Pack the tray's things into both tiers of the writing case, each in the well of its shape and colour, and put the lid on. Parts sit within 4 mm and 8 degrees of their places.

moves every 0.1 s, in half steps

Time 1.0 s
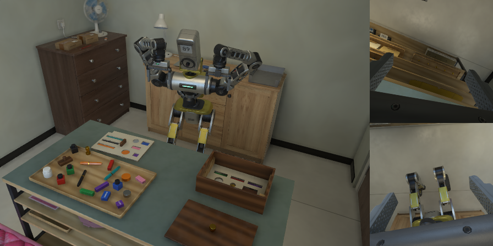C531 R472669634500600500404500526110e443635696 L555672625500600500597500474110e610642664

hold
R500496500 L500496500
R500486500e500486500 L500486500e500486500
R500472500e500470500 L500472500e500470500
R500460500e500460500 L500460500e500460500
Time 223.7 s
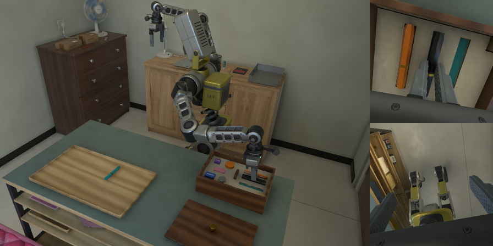C531 R465634707500600500545500589110e532600724 L584716488513599494457500410012e516679524

hold
hold
L502506500
L502512502
L502514502
L500512500
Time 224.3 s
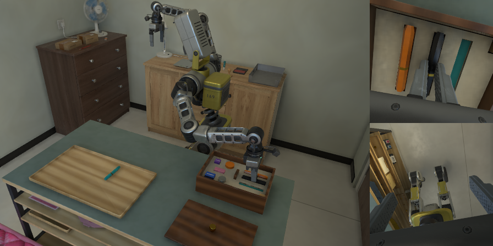C531 R465634707500600500545500589110e532600724 L584717488513599494457500410012e516680524

hold
hold
L500504500
hold
L500504500500500500511
hold
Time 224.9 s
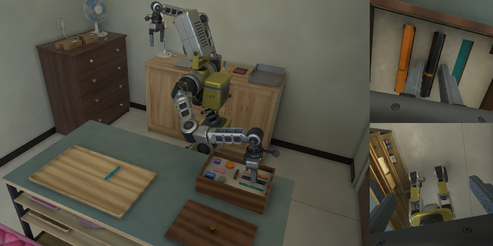C531 R465634707500600500545500589110e532600724 L584719488513599494457500410023e516680524

hold
hold
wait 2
L500486500
L496474501
L478466503
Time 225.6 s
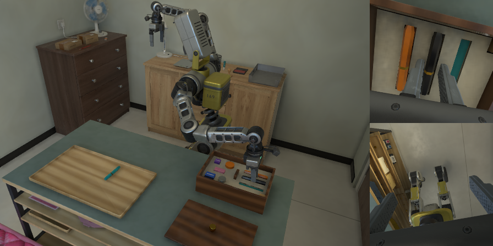C531 R465634707500600500545500589110e532600724 L584716488513599494457500410023e515679524

L452466506
L423472510500506500500
L401482515500512502500
L391488516502520502500
L391492518502528502500
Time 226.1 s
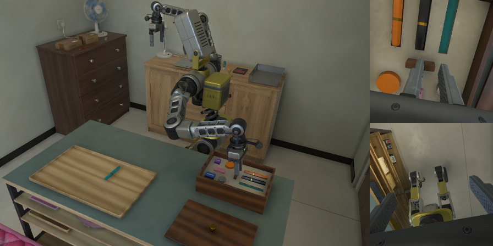C531 R465634707500600500545500589110e532600724 L566710490512599493451499413023e494675523

L395494517502534504500
L399496515504536503503
L401498515504536501500
L403498514504536501500
L403498514504538503500
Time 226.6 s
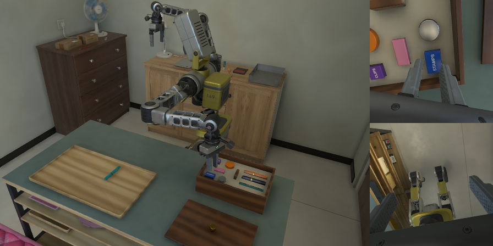C531 R465634707500600500545500589110e532600724 L536708494507599492424500435026e468659531

L405498514502538504500e440430552
L405500514502538502500e445434557
L403500514504536501500e449448559
L403500514504536501500
L405500516504538501503
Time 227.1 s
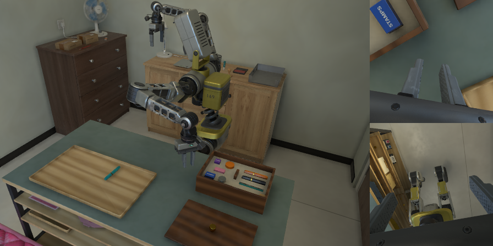C531 R465634707500600500545500589110e532600724 L510708498503600493406500465026e453643547

L405500516504538501500
L405498514502536502500
L403500514502536502500
L405500516504536499500
L405500516504538499500
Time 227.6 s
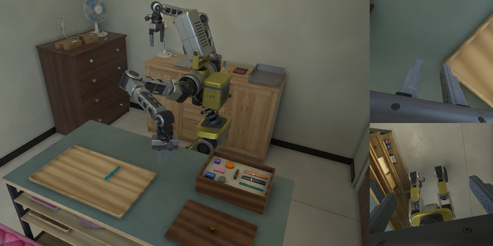C531 R465634707500600500545500589110e532600724 L484708502500600495400500499029e444637562

L405502514504538501500
L405504514504536501500
L403504514504536499500
L399506517502536500500
L395508517502532500500
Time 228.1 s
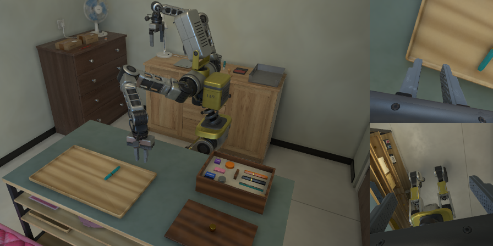C531 R465634707500600500545500589110e532600724 L458709506500600499406500533029e439635574

L393512518502526500500
L393516516502518500500
L397524515502510500500
L405532514
L431538511500500502500
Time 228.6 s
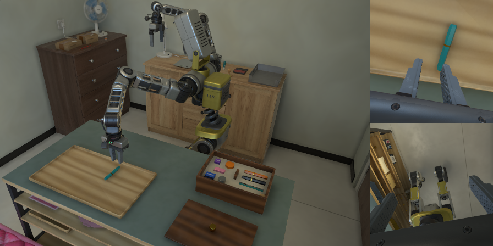C531 R465634707500600500545500589110e532600724 L430715510501600500412501547029e435641579

L461538507
L484524502
L496510501
hold
hold
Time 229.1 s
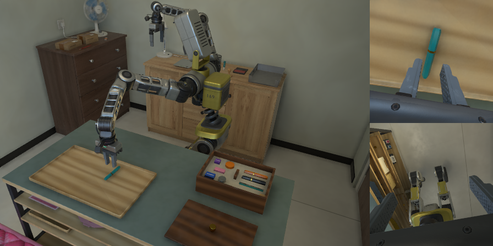C531 R465634707500600500545500589110e532600724 L425720511500600500412500547029e434644579

hold
hold
L502518500500502500500
L502536500
L502548500
L500548500
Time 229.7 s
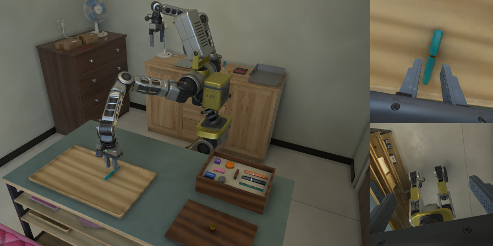C531 R465634707500600500545500589110e532600724 L425725511500600500412500548029e434647578

L500538500498502500500
L500526500
L500514500500500500500
hold
L500500500
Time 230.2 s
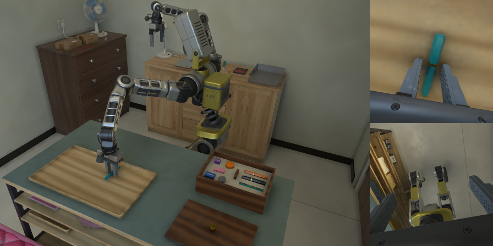C531 R465634707500600500545500589110e532600724 L425733511500600500412500548029e433650577

L500500500500500500471
hold
L500500500
hold
hold
hold
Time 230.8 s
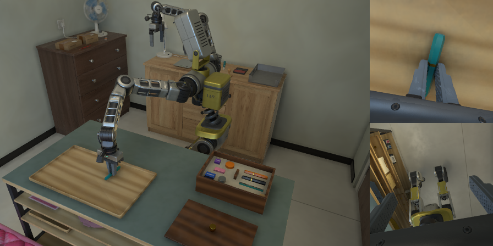C531 R465634707500600500545500589110e532600724 L425733511500600500412500548014e433650577

L500486500
L502470500
L508450499
L518436498
L542428497500498500500
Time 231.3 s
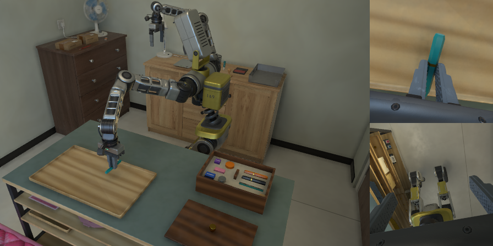C531 R465634707500600500545500589110e532600724 L428721511500600500412500548014e434645579

L568430495500492500500
L582444496500480500500
L584462495502470500500
L576476494502464498500
L566486494500462498500
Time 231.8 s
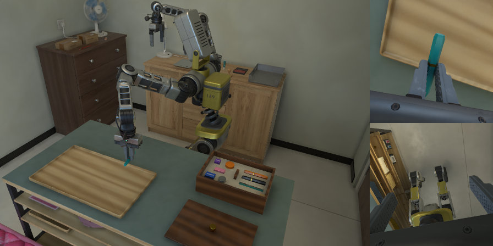C531 R465634707500600500545500589110e532600724 L449709509500600500403500526014e437637579

L562490496500462498500
L562492496500462500500
L560494494500462500500
L560496494500462500500
L560498496500462500500
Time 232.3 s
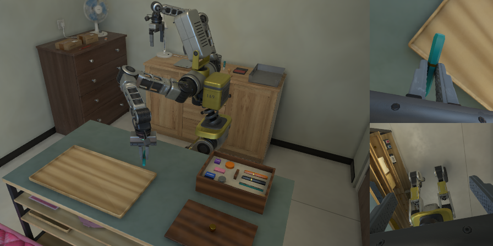C531 R465634707500600500545500589110e532600724 L465708508500600500400500490014e439637574

L562498496500462500500
L562498496500462498500
L562500496500462498500
L560500496500462500500
L562500496500462500500
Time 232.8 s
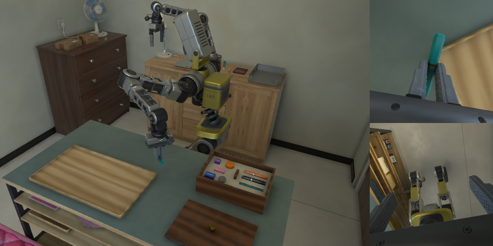C531 R465634707500600500545500589110e532600724 L482707508500600500410500456014e441638567

L562500496500462500500
L560502496500462500500
L560502494500462500500
L562500494500462498500
L564500496500464498500
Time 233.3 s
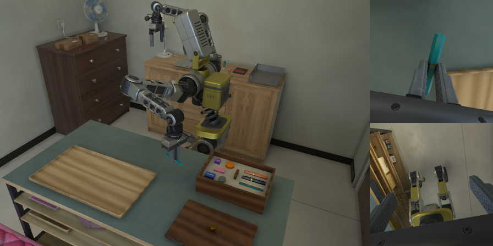C531 R465634707500600500545500589110e532600724 L498708506500600500432500427014e446641557

L566500496500464500500
L576502494500464500500
L584504493500468500500
L578504494500480500500
L560504496500492500500
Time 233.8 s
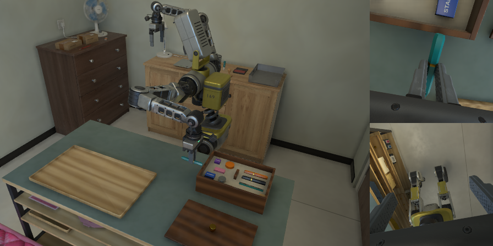C531 R465634707500600500545500589110e532600724 L518708505500600500453500412014e455648543

L532502498
hold
L500500502
hold
L500500500
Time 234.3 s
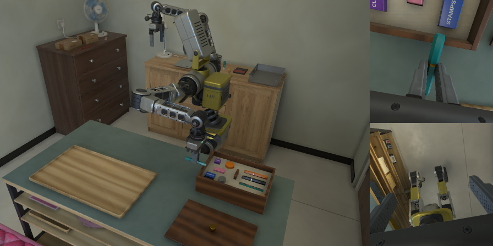C531 R465634707500600500545500589110e532600724 L521709505500600500453500412014e458650540

B494500501
B482500501
B467500502
B455500503
B446500505
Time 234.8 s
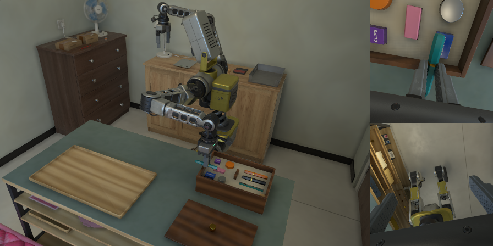C531 R475634701500600500545500589110e542600718 L533708500500600500453500412014e469650534

B440500505
B437499505
B437499505
B441500505
B447500504
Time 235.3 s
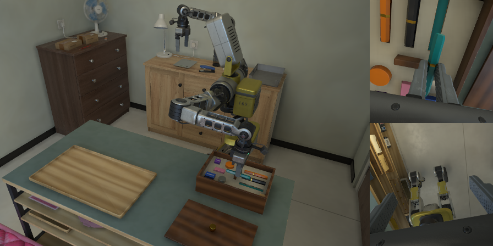C531 R507634684500600500543500590110e570600704 L568709483500600500455500411014e501650518

B457500503
B468500502
B481500502
hold
hold
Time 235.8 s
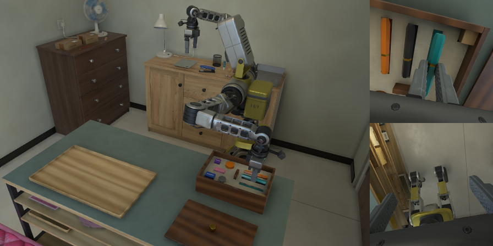C531 R517634678500600500542500591110e583600697 L580709478500600500456500410014e516650511

hold
hold
hold
hold
hold
L500514498
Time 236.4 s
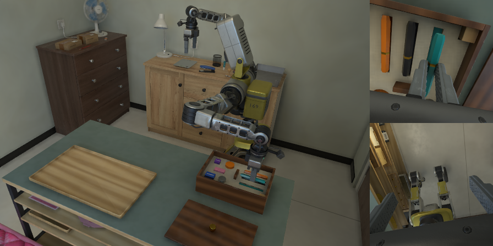C531 R516634678500600500542500591110e583600697 L580709478500600500456500410014e515650511

L502528498
L502532498500498500500
L500526500
L500516500
hold
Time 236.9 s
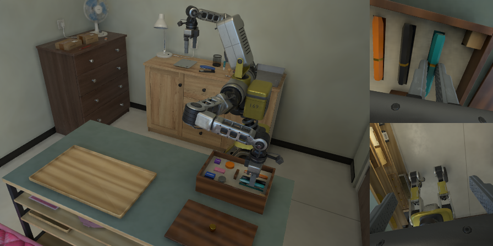C531 R517634678500600500542500591110e583600697 L580715478500600500457500410014e516650510

L500500500
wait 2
L500506500
L500514500
L498518500
L500516500
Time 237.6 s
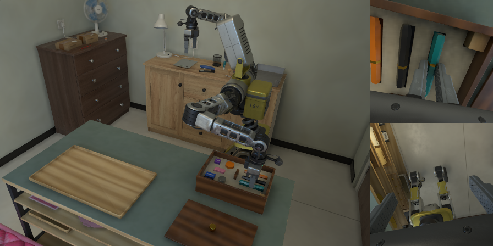C531 R517634678500600500542500591110e583600697 L580718478500600500457500410014e516650510

L500510500
hold
hold
hold
L500500500500500500510
L500500500500500500509
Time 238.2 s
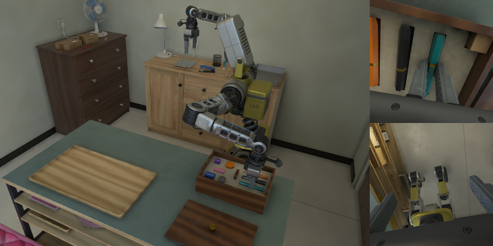C531 R517634678500600500542500591110e583600697 L580719478500600500457500410014e516651510

hold
hold
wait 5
L500492500
L500486500
L502484502
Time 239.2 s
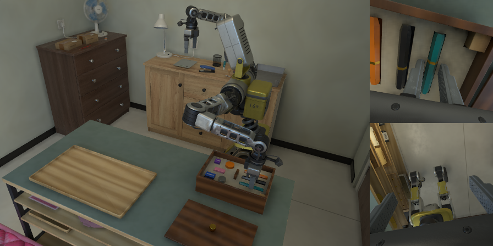C531 R517634678500600500542500591110e583600697 L580717478500600500457500410023e516650510

L505486505500500500488
L514488514
L521490523500500500485
L526494529
L526498531
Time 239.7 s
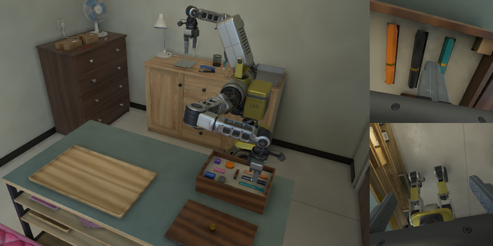C531 R517634678500600500542500591110e583600697 L584714483500600500457500410000e517651509

L519504526
L512508517
L507508507
L502508502
L500508500
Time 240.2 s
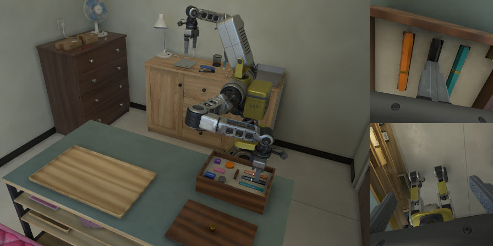C531 R517634678500600500542500591110e583600697 L587716487500600500457500410000e518652508

L500506500
hold
L498502500
L496502501
L496504501
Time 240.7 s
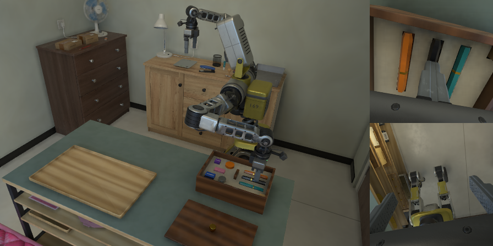C531 R517634678500600500542500591110e583600697 L586717487500600500457500410000e518652508

L496504501
hold
L498496500
L500492500500500500513
L500484500
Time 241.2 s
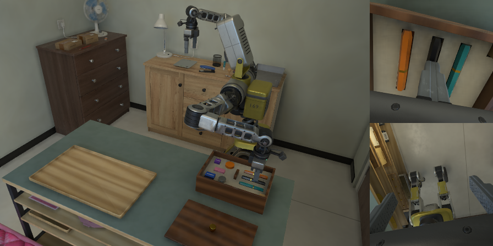C531 R517634678500600500542500591110e583600697 L586716487500600500457500410000e518652509

L498478500500500500533
L498474498
L498476496
L498484498
hold
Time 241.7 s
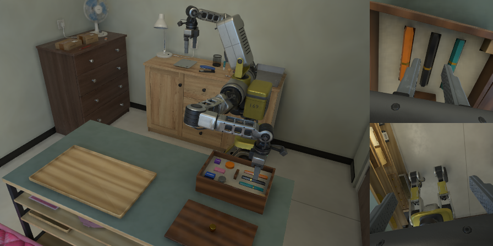C531 R517634678500600500542500591110e583600697 L585711486500600500457500410033e517651509

hold
hold
L488492487
L474484471
L453486450500502500500
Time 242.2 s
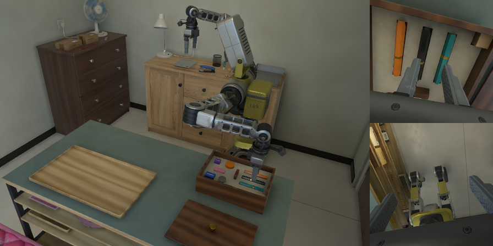C531 R517634678500600500542500591110e583600697 L582709482500600500457500410033e516650510

L437496433500502500503
L428500423
L425500421500502500505
L425500421
L425500421
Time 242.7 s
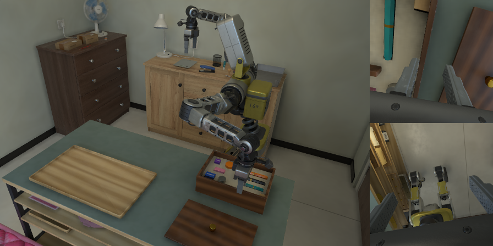C531 R517634678500600500542500591110e583600697 L564708463501600500455501411038e513648513

L425502421
L425504421498502502500
L427510421
L428516423500502502503
L432528426
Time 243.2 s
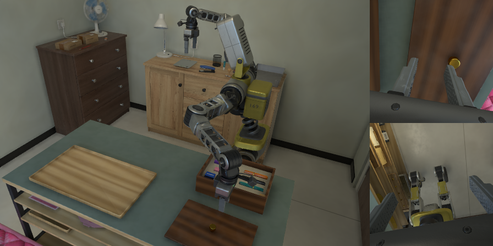C531 R517634678500600500542500591110e583600697 L542711440500600501454501411041e517653509

L439538433
L458546455
L479544477
L493526489
hold
